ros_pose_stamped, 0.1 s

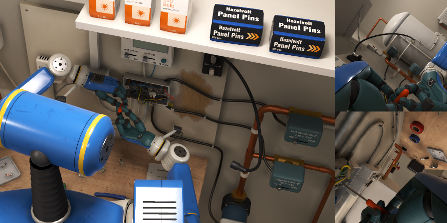R 597 -77 294, 29 48 83, 14 84 -53, 0, tips 15 37 124, 16 56 126, 6 45 63. L 615 -77 303, 8 -53 -85, 15 85 -51, 0, tips 16 -36 123, 17 -55 125, 7 -45 62. Camera -590 -215 1515, 70 0 -71, 6 -100 6
right_pose: {position: {x: 0.5967, y: -0.0774, z: 0.2935}, orientation: {x: -0.265, y: 0.121, z: -0.110, w: 0.950}}
right_gripper: {position: 0.0000}
right_thumb: {thumb_x: 0.0149, thumb_y: 0.0374, thumb_z: 0.1244}
right_index: {index_x: 0.0159, index_y: 0.0559, index_z: 0.1263}
right_middle: {middle_x: 0.0065, middle_y: 0.0450, middle_z: 0.0629}
left_pose: {position: {x: 0.6154, y: -0.0769, z: 0.3027}, orientation: {x: 0.061, y: 0.959, z: -0.271, w: 0.060}}
left_gripper: {position: 0.0000}
left_thumb: {thumb_x: 0.0160, thumb_y: -0.0360, thumb_z: 0.1232}
left_index: {index_x: 0.0167, index_y: -0.0546, index_z: 0.1246}
left_middle: {middle_x: 0.0067, middle_y: -0.0454, middle_z: 0.0625}

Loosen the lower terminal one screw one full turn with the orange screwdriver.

right_pose: {position: {x: 0.6004, y: -0.0786, z: 0.2896}, orientation: {x: -0.197, y: 0.119, z: -0.106, w: 0.967}}
right_thumb: {thumb_x: 0.0223, thumb_y: 0.0716, thumb_z: 0.1074}
right_index: {index_x: 0.0234, index_y: 0.0189, index_z: 0.1049}
right_middle: {middle_x: 0.0065, middle_y: 0.0451, middle_z: 0.0630}
left_pose: {position: {x: 0.6192, y: -0.0799, z: 0.3027}, orientation: {x: 0.067, y: 0.974, z: -0.205, w: 0.066}}
left_thumb: {thumb_x: 0.0204, thumb_y: -0.0680, thumb_z: 0.1072}
left_index: {index_x: 0.0227, index_y: -0.0255, index_z: 0.1076}
left_middle: {middle_x: 0.0067, middle_y: -0.0454, middle_z: 0.0624}
